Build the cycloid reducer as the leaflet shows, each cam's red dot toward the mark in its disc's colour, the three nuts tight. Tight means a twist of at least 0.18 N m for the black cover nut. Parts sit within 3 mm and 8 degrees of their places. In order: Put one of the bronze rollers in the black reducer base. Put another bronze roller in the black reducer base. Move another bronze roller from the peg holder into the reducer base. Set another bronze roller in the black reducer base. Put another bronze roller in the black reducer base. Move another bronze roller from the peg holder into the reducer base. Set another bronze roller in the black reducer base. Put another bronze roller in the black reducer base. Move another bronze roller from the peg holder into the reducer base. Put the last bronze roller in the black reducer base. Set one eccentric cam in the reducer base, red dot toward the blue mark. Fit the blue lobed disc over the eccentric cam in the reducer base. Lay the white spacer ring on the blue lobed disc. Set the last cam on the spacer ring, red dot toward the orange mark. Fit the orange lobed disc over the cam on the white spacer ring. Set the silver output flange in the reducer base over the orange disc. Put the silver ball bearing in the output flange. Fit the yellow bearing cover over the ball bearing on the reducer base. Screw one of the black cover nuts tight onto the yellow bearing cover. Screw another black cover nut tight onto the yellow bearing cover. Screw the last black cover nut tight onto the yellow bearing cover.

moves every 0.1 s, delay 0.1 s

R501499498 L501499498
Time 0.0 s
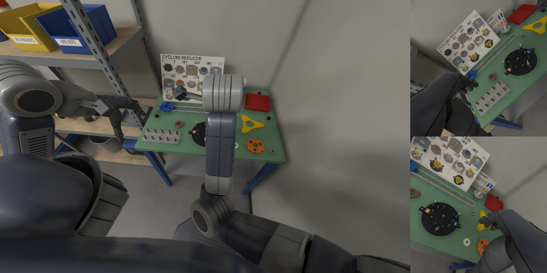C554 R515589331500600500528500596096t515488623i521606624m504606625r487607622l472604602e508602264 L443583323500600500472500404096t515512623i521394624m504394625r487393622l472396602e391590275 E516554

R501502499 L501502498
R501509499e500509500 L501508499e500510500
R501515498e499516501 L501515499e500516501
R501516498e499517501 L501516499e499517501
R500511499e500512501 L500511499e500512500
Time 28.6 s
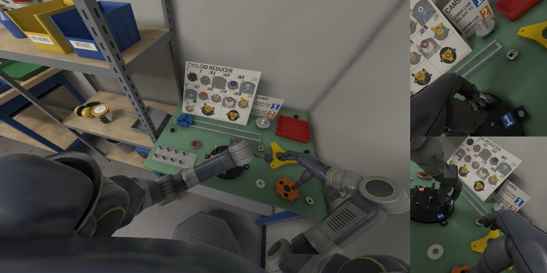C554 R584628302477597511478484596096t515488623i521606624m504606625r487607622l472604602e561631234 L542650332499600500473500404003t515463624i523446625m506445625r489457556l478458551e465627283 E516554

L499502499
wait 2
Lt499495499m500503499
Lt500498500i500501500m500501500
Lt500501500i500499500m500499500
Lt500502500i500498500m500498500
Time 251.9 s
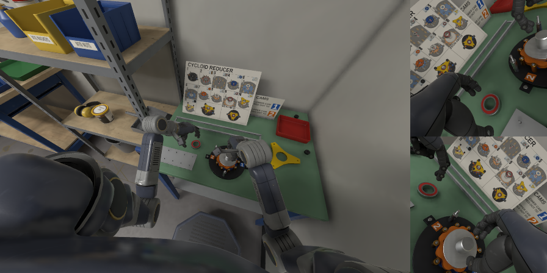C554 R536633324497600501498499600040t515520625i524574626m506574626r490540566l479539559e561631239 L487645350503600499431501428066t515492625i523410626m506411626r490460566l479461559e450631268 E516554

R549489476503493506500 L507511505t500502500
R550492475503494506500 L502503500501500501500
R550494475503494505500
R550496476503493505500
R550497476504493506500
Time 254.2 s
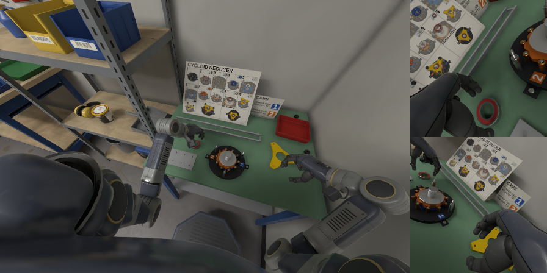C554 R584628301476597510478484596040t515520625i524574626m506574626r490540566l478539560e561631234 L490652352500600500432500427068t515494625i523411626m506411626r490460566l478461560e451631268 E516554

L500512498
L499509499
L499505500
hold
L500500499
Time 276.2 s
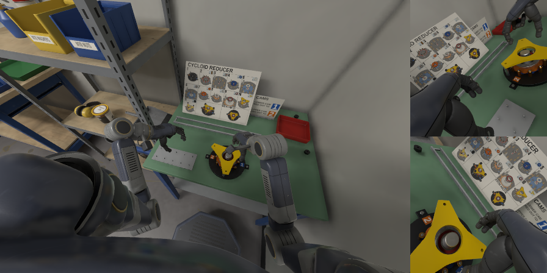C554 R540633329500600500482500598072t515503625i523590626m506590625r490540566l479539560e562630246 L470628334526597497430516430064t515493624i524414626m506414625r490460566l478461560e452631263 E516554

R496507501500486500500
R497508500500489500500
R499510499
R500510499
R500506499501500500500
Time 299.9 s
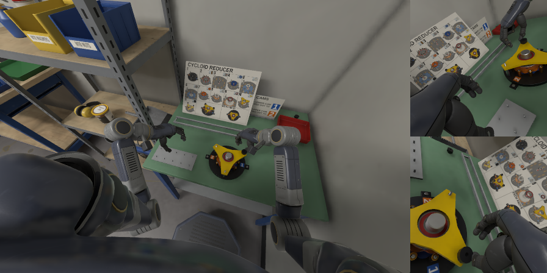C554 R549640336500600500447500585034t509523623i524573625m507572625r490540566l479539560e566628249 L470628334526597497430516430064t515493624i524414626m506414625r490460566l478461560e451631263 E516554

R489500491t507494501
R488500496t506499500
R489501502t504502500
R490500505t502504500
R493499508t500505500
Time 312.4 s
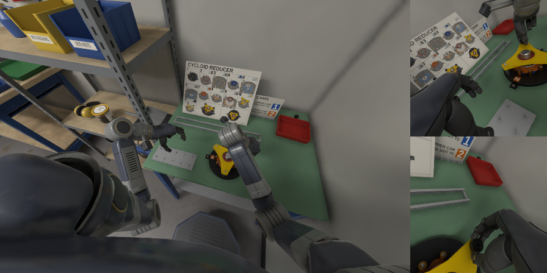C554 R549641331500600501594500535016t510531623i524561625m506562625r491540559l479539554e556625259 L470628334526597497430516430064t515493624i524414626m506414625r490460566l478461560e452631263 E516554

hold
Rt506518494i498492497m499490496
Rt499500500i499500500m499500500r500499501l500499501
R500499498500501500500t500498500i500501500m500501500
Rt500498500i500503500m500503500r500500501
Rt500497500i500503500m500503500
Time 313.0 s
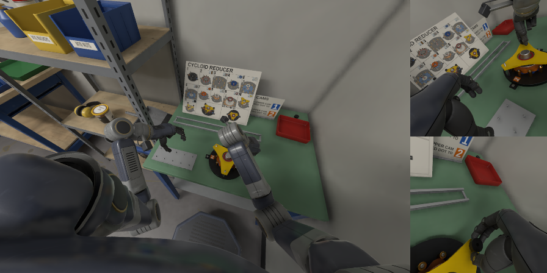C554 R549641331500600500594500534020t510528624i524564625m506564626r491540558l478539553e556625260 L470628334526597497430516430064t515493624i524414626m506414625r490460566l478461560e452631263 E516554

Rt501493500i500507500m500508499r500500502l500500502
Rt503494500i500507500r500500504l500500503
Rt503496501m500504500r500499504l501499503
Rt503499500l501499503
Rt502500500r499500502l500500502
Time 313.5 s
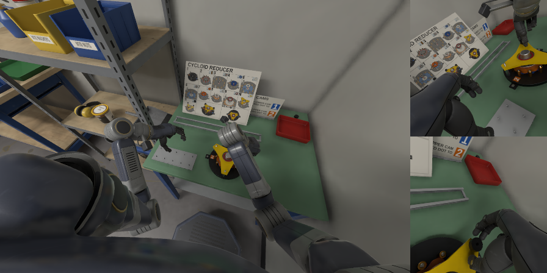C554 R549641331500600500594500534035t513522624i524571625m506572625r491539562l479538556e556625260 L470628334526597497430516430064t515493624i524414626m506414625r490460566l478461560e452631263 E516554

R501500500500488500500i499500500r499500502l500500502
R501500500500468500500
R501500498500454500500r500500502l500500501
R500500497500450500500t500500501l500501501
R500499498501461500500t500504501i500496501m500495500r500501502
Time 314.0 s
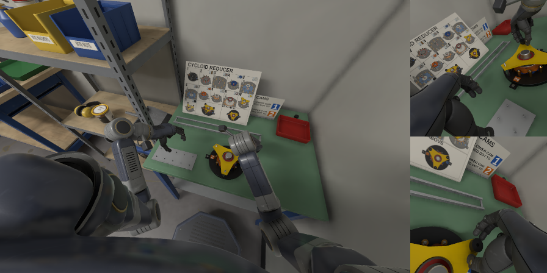C554 R549641331500600499558501582034t515522624i523572625m506571625r490539565l478539559e560629248 L470628334526597497430516430064t515493624i524414626m506414625r490460566l478461560e452631264 E516554

R500499499501482500500r500501501
Rt500506500i500495500m500495500
Rt500506500i500493500m500495500
Rt500506500i500493500m500495500
R501500499t500500499i500494500m500495500
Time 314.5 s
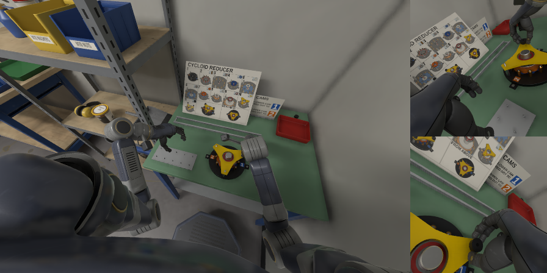C554 R549640331500600500544500590020t515528625i524564626m506564626r490540566l479539559e561630245 L470628334526597497430516430064t515493624i524414626m506414625r490460566l478461560e452631264 E516554

Rt500508497i500495498m500496498
R501500499500499500500t502523492i498489496m500490495r500500497l500500498
Rt504536485i497484493m499485492l501500497
Rt503531488i498486495m499488494r500500497
R501499499500512500500t502527490i498487495m499489495r500500497l501501498
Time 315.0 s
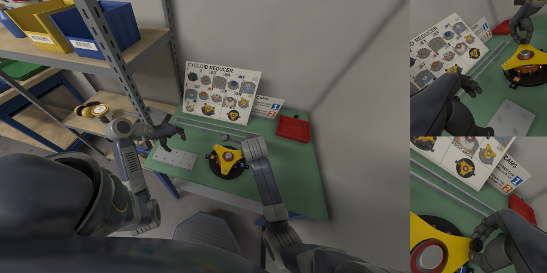C554 R549641332500600500543500590016t516530624i523562625m506562625r490540564l479539557e561630244 L470628334526597497430516430064t515493624i524414626m506414625r490460566l478461560e452631263 E516554

R501500499500532500500t502530488i498485494m500487494r500500497l501500498
R501500499500546500500t503533486i497484494m500484493r500500497l500500498
R501500499500551500500t507536483i497483493m499481491r500500497l500500498
R502499498500540500500t511536484i496485494l500500498
R502499497500519500500t515535484m498480490r500501497l500501498
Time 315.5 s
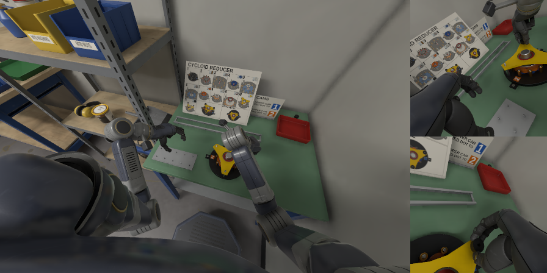C554 R549641332500600501592500538013t506533623i525558624m506564625r490540559l479540553e556625259 L470628334526597497430516430064t515493624i524414626m506414625r490460566l478461560e452631263 E516554

Rt517534484l500501498
hold
hold
Rt509519494i498492497m500489496
Rt499500500i500499500m500499500
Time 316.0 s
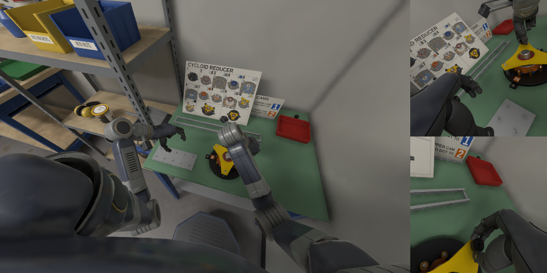C554 R549641332500600501594500535014t508533623i525559625m506564625r490541557l479541552e556625259 L470628334526597497430516430064t515493624i524414626m506414625r490460566l478461560e452631263 E516554

R502499497t499498500i500501500m500501500
Rt500498500i499503500m500502500
Rt500497500i499503500m500504500
Rt503492500i500508500m500507500r500500502l500499502
Rt505492501i500509500m500505500r500499504l500499504
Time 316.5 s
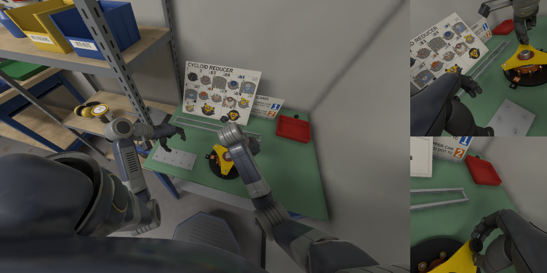C554 R549641331500600500594500534025t507527623i525565625m506569626r490541557l478540552e556625260 L470628334526597497430516430064t515493624i524414626m506414625r490460566l478461560e452631263 E516554

Rt506495501i499508500l500499503
Rt505499501i499503500r500500505l501499505
Rt503500500i499500500r500500504
R501500499500488500500t503500500r500501503l500500503
R501500499500468500500r500500502
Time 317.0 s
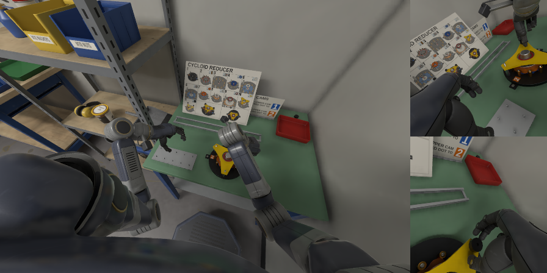C554 R549641332500600500593500537034t514522624i524572625m506572626r490540564l479539558e556625260 L470628334526597497430516430064t515493624i524414626m506414625r490460566l478461560e452631263 E516554

R500500498500455500500l500500501
R500500498500450500500r500500501
R500499499501461500500t499505500i500495500m500494499
R501499499501481500500
Rt500505500i500495500m500494500
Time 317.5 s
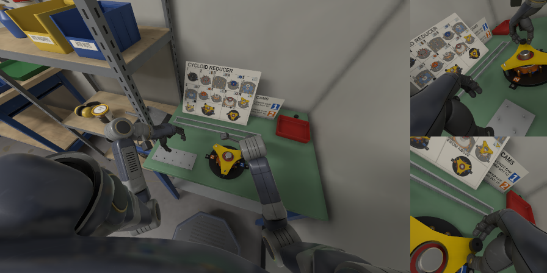C554 R549641332500600500544500590027t515526624i524568625m506567625r491540566l479539559e560630245 L470628334526597497430516430064t515493624i524414626m506414625r490460566l478461560e451631264 E516554

Rt500504500i500495500m500496500
Rt500504500i500495500m500495500
Rt500499500i500495500m500495500
Rt500501500i500499500m500499500
Rt501515496i499493498m500494497r500500499l500500499
Rt503529489i498487495m499488494r500500497l501500497
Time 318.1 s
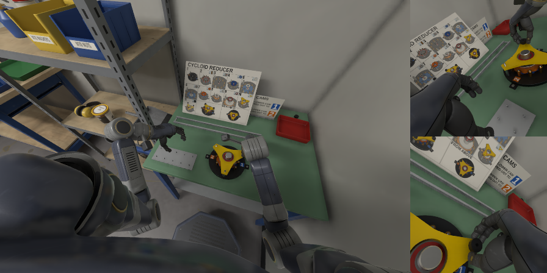C554 R549641332500600500544500590020t515528625i524563626m506562626r491540566l479539559e561630244 L470628334526597497430516430064t515493624i524414626m506414625r490460566l478461560e452631263 E516554

Rt505537483i497482493m499484492
R500500499500511500500t505535484m499484492r500500497l501501497
R500500500500532500500t505535484i496480492m499483492r499500497
R500500500500546500500l500500498
R501500499500550500500t510535484i496482493m500482491r500500497l500500498
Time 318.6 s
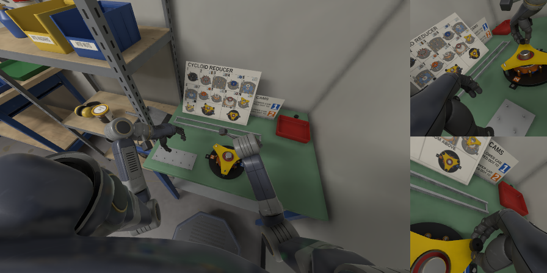C554 R549641332500600500576500565014t507532623i524560625m504562625r490540561l479540555e559628252 L470628334526597497430516430064t515493624i524414626m506414625r490460566l478461560e452631264 E516554

R501499498500539500500
R501499498500519500500t518534484r500501497l500501498
R501498497500506500500t521534485m500482491l500501498
hold
Rt521534484r500501499l500501499
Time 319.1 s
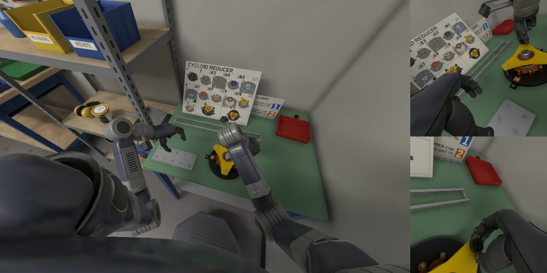C554 R549641331500600501594500534013t505533623i524560625m507561625r490541557l478541552e555625259 L470628334526597497430516430064t515493624i524414626m506414625r490460566l478461560e452631263 E516554

R500499498t511519495i498491497m499490496
Rt499500500i500499500m499500500r500500501l500500501
Rt499499500i500501500m499501500r500499501l500499501
Rt499498499i499502499m500502499
Rt500497499i499503499m500503499
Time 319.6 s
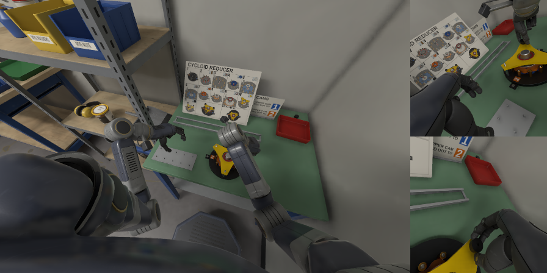C554 R549641331500600500594500534018t504530623i525563625m506564625r490541558l478540552e555625260 L470628334526597497430516430064t515493624i524414626m506414625r490460566l478461560e452631263 E516554

Rt503492500i500507500m500507500r500500502l501500501
Rt507491501i499510500m500508500r500498503l501499504
Rt508494501r500500505
Rt507497501i499503500m500502500r500500504l500500502
Rr500501503l500500502
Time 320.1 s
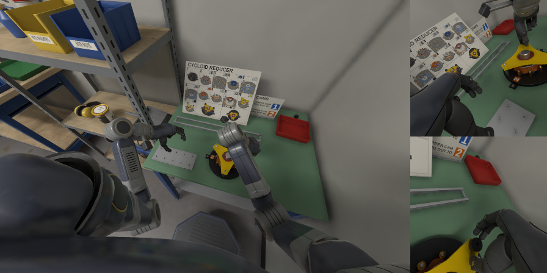C554 R549641331500600500594500534037t512521623i523573625m506572625r490540563l479540556e555625260 L470628334526597497430516430064t515493624i524414626m506414625r490460566l478461560e452631263 E516554

R500497500t502500501r500500502 L499501504500499501500t500492500i500507500m500508500
R501492499r500500502l500500502 L495503514500496503500t500488500i500511500m500512500
R503487497500496501500r500500502l500500502e498500499 L491506525499493505500t500499500i500502500m500503500
R508484493501491501500t501500500 L488510535499490506500t500494499i500502499m500503499
R515485487502483502500 L486512540499489507500t500498500i500504500m500503500e487496520
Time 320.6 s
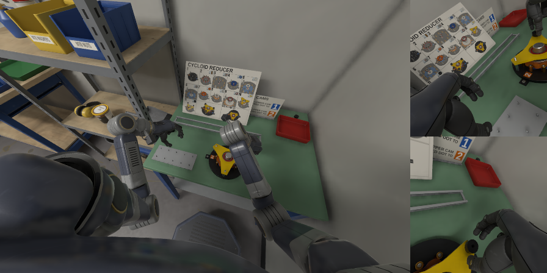C554 R551636330499600501592501540036t514521624i523573625m506572625r490540566l478539559e556626259 L466631345520598498437511423050t515486624i524421625m506421625r490460566l478461560e449631269 E516554

R523486480502475504500 L485513540499489508500t500496500i500505500
R527488476503470505500 L485514540500488508500t500496500i500502500m500502500
R528491475504469504500 L486515540501488507500t501487498i500506499m500506499r500500498l501499498
R528493475505468504500 L486518540501488507500t500498500i500502500m500502500r499500500l501500500
R528495476506468504500 L486521539501489507500t500503500i500499500m500499500r500500501
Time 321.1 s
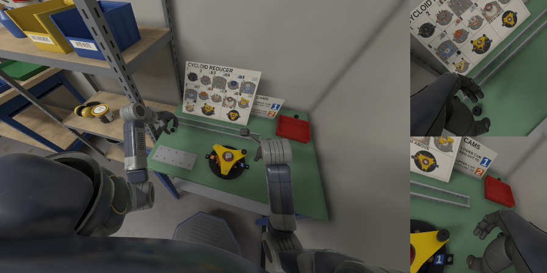C554 R562630320490599503562503579036t515521624i523573625m506572625r490540566l478539559e560631242 L458639366508600499452503412032t515475623i524428625m506428625r490460565l479461559e444628279 E516554

R528496476507469503500 L488521532501491506500l500500501
R528496476507469502500 L492520521501494504500
R527496476508469502500 L496515511501496503500
R527497476508468503500 L499507503
R525498478508471502500 L500501499501500500500
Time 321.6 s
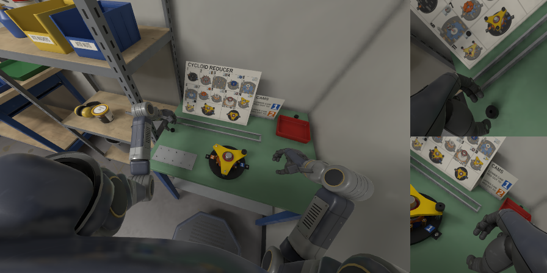C554 R579628306480598509502491600036t515521624i523573625m506572625r490540566l478539559e557632231 L453649379500600499463499407040t515480624i524426625m506426625r490460566l479461560e444626285 E516554

R520498483507477502500
R512499489504485501500
R505499495502493500500
hold
R499500499
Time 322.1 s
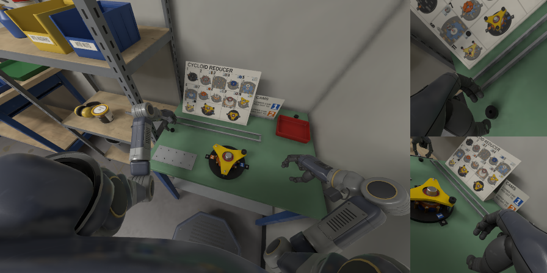C554 R585628301476597511478483596036t515521624i523573625m506572625r490540566l478539559e560631235 L453649379500600500463500407040t515480624i524426625m506426625r490460566l479461560e443626284 E516554

R499500499
L502502497
L505507493
L505510492
L502510495
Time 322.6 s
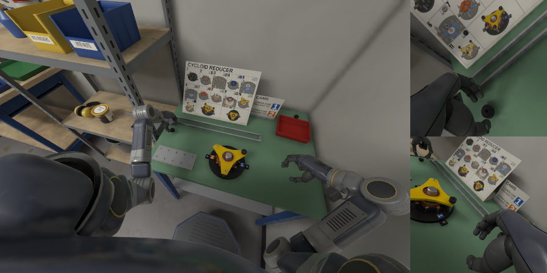C554 R585628301477597511478484596036t515521624i523573625m506572625r490540566l478539559e560631235 L454651377500600500463500407040t515480624i524426625m506426625r490460566l479461560e444627283 E516554

L500509499
L500509500
L500507499
hold
hold
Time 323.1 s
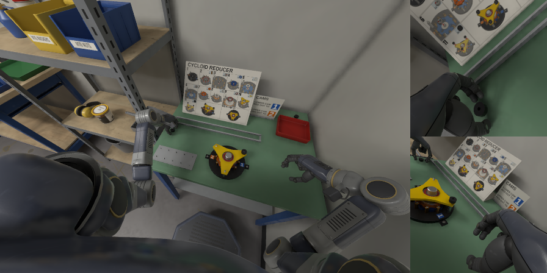C554 R585628301477597511478484596036t515521624i523573625m506572625r490540566l478539559e560631235 L455656377500600500463500407040t515480624i524426625m506426625r490460566l479461560e445628280 E516554

Lt500496500i500504500m500504500
Lt500495500
Li500504500m500504500
Lt500497500i500504500m500504500
Lt500497500i500504500m500504500
Li500504500m500504500
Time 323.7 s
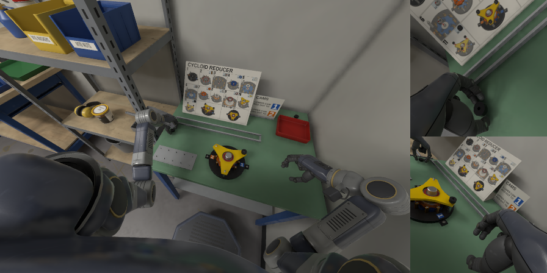C554 R585628301477597511478484596036t515521624i523573625m506572625r490540566l478539559e560631235 L455656377500600500463500407029t515475624i524432625m506432625r490460566l479461560e445628280 E516554

Lt500497500i500504500m500504500
Lt500497500i500504500m500504500
Lt500497500i500504500m500504500
Lt500501500i500504500m500500501
Li500504500m500499500
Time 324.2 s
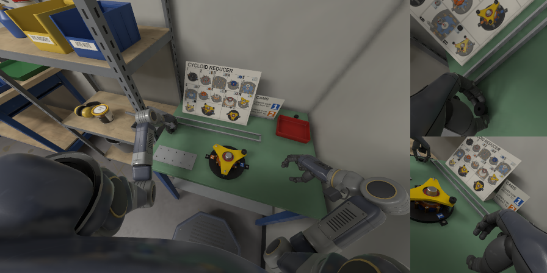C554 R585628301477597511478484596036t515521624i523573625m506572625r490540566l478539559e560631235 L455656377500600500463500407020t515472624i524438625m506436625r490460566l479461560e445628280 E516554

Li500505500
Lt500494499i499502499m500504499
Lt501486497i499504498m500507498r500500497l500500498
Lt501485497m500507498
L500495499t501485496i499506498m499507497r500500497l501500497
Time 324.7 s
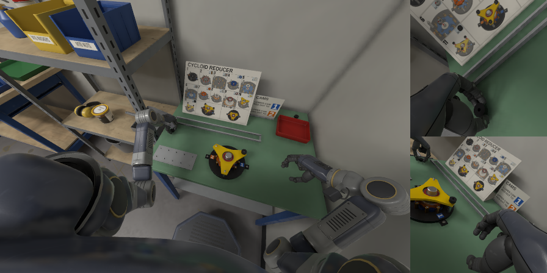C554 R585628301477597511478484596036t515521624i523573625m506572625r490540566l478539559e560631235 L455656377500600500463500407018t515472624i523440625m506438625r490460565l479461559e445628280 E516554

L501490498t501483495i499508497m499509496r500500497
L506485493t502482494i498509497m499510496r500500497l501499498
L513482486t502481494i498510497m500511496r500500497l500500498
L523481477500499500500r500500497l500500498
L531482469t501480494l500500498
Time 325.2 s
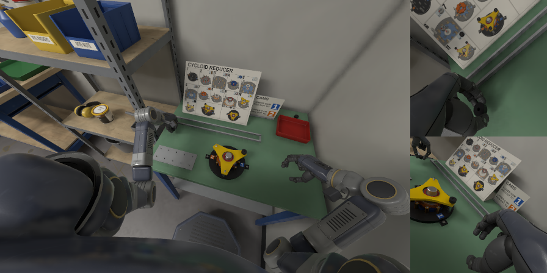C554 R585628301477597511478484596036t515521624i523573625m506572625r490540566l478539559e560631235 L459649373500600500463500407016t516470624i523440625m506438625r490460560l479460555e447629278 E516554

L534483466r500499497l500499498
L535485465t502477492i499511496m499512495l500499498
L535487465t502474490i498513495m499514493
L535488465t502473490r499499499l500499499
L535489465500499500500l500499499
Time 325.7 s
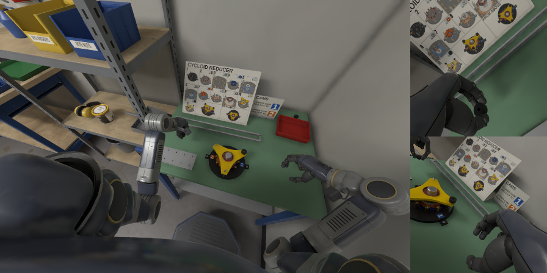C554 R585628301477597511478484596036t515521624i523573625m506572625r490540566l478539559e560631235 L477641354500600500464500407016t516470624i524441625m506438625r491459557l479459552e451631267 E516554

L535490464r499498499
L536491464
L536492464
L535492465
L535493465
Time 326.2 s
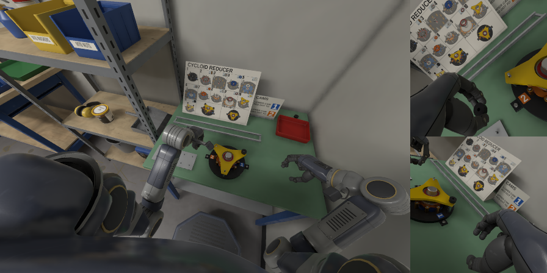C554 R585628301476597511478484596036t515521624i523573625m506572625r490540566l478539559e560631235 L495636337499600501465500406016t515470624i523441625m506438625r490457556l478458551e452632260 E516554

L536494464499499500500
L536496464
L535498464
L534501465
L528505472
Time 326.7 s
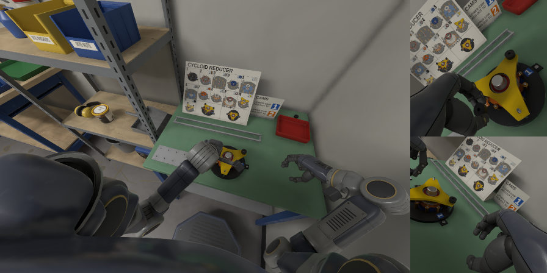C554 R585628301476597511478484596036t515521624i523573625m506572625r490540566l478539559e560631235 L517633315499600500466500406016t515470624i523441625m506438625r490457556l478458551e454631266 E516554

L519508480
L509506489
L502502496500500499500t501476492i498511496m500512495
Lt500481494i499508497m500510496
hold
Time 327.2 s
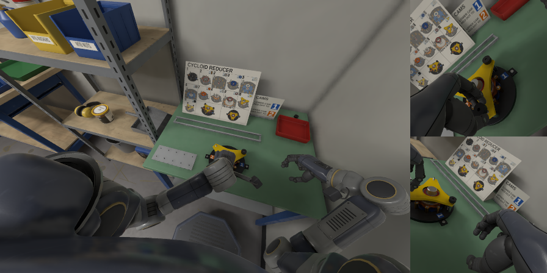C554 R585628301476597511478484596036t515521624i523573625m506572625r490540566l478539559e560631235 L524636308500600500466500406016t515470624i523441625m506438625r490457556l478458551e454631267 E516554

hold
hold
L500502501
L501504501499500500500
L501505500
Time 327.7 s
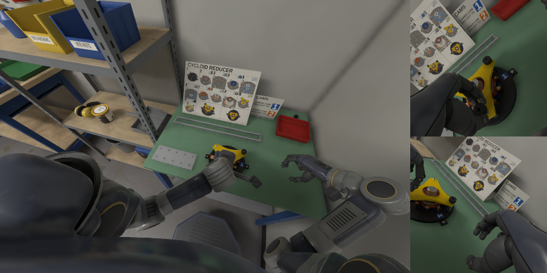C554 R585628301476597511478484596036t515521624i523573625m506572625r490540566l478539559e560631235 L525637309500600500466500406016t515471624i524441625m506438625r490457556l478458551e454631267 E516554

L500506500
L499507499
L499507499t501479493m500511495
Lt501481494
Lm500510496
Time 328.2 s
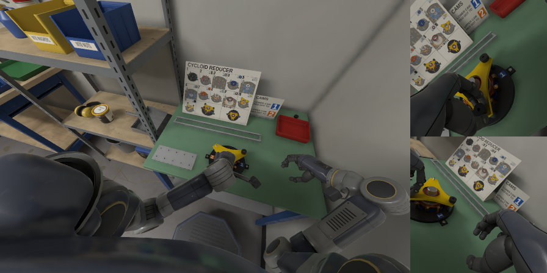C554 R585628301476597511478484596036t515521624i523573625m506572625r490540566l478539559e560631235 L525640309500600499466499406016t514471624i524441625m506438625r490457556l478458551e454632264 E516554

Lt502478492i498509497m499511495
Lt502475491i498510497m499513495
L500501500500503500500t503468487i498513495m499516493
L499501499500516500500t504465484i497515493m499518491
L499501499500531499500t504464484
L499501499500538499500i497515494
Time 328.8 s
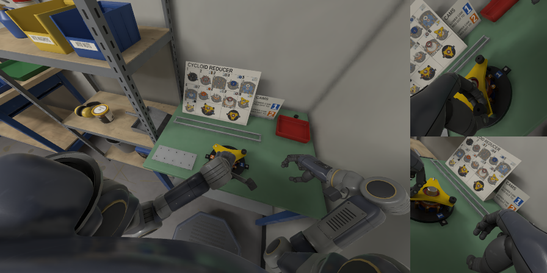C554 R585628302476597511478484596036t515521624i523573625m506572625r490540566l478539559e560631235 L525640309500600499444499417015t515470624i523442625m505439625r490457556l478458551e452632259 E516554

L499500499501536499500t502472489i499512496m501513494
L499500500501523499500t500490497i500504498m501505498
L500500500t499501500i500499500m500499500
Lt499502500i499498500m499498500
Lt499502500i499497500m499496500
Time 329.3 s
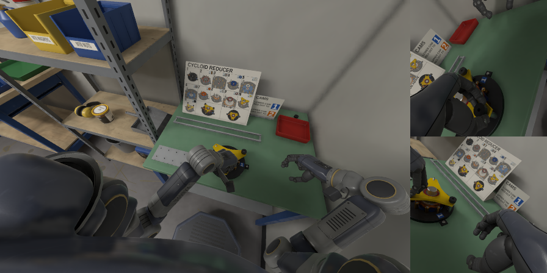C554 R585628302476597511478484596036t515521624i523573625m506572625r490540566l478539559e560631235 L525640308500600500419500441020t516473624i523440625m505438625r490457556l478458551e451632257 E516554

Lt499503500i500496500m500496500
Lt499507499i500490500m501492500r500502504l501502502
Lt500507500i501491501r500501504l501503503
Lt500503500i501493500m501495500r500500505l500502505
Lt500499500r500501505
